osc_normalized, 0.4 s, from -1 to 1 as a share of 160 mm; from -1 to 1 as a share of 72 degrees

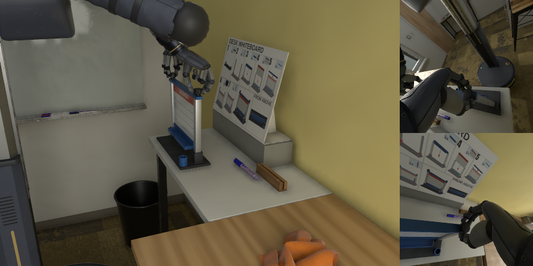R 479 -93 266, 1 1 -100, 90 -44 0, 20, tips 15 29 124, 24 64 125, 6 65 125, -11 43 55, -22 42 51. L 489 164 265, -1 -1 -100, 85 52 -1, 20, tips 16 -29 124, 24 -64 126, 6 -64 125, -10 -43 56, -22 -41 51. Camera 19 -1165 571, 37 85 -36, 92 -40 0

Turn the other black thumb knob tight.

[-0.005, 0.000, -0.001, -0.001, 0.003, -0.211, 0.89, 0.000, 0.000, 0.000, 0.000, 0.000, 0.000, 0.000, 0.000, 0.000, 0.000, 0.000, 0.000, 0.000, 0.000, 0.000, 0.000, -0.001, 0.001, -0.004, -0.001, -0.007, 0.89, 0.000, 0.000, 0.000, 0.000, 0.000, 0.000, 0.000, 0.000, 0.000, 0.000, 0.000, 0.000, 0.000, 0.000, 0.000]
